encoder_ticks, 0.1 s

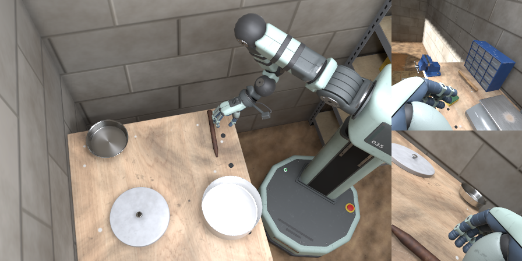R joints 161 71 -92 140 -84 34 -83, 211 -475 86, 32 0 -95, 63 -74 21, 34, tips 13 16 105, 18 62 106, 3 63 105, -10 63 102. L joints 159 39 85 135 73 -3 80, 408 63 495, 49 -73 -48, -77 -62 16, 81, tips 13 10 103, 18 -89 104, 3 -89 105, -11 -90 102. Torso joints 834. Camera 794 -263 1320, -37 -21 -91, -54 84 3
3884,2851,997,3640,1094,2436,1104,34,13,16,105,18,62,106,3,63,105,-10,63,102,3858,2489,3013,3584,2882,2011,2955,81,13,10,103,18,-89,104,3,-89,105,-11,-90,102,834

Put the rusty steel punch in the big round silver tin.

3874,2823,1038,3616,1182,2460,1184,34,13,16,105,18,62,106,3,63,105,-10,63,102,3857,2489,3012,3584,2882,2012,2955,81,13,10,103,18,-89,104,3,-89,105,-11,-90,102,834
